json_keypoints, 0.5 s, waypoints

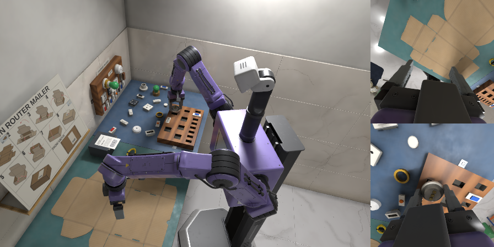R 231 -585 81, 0 -1 -100, -99 -16 1, 56. L 554 141 273, 0 0 -100, 0 -100 0, 94. Base. Camera 473 655 1162, -18 -70 -69, -98 18 7
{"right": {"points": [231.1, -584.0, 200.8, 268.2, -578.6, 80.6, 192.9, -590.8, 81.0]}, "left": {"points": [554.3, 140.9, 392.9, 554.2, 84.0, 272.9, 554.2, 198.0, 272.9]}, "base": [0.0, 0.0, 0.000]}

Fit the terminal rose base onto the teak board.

{"right": {"points": [232.6, -582.7, 191.7, 265.4, -576.4, 71.8, 200.1, -587.9, 71.6]}, "left": {"points": [554.0, 140.4, 393.1, 554.0, 83.4, 273.1, 553.9, 197.4, 273.1]}, "base": [0.1, 0.0, 0.000]}
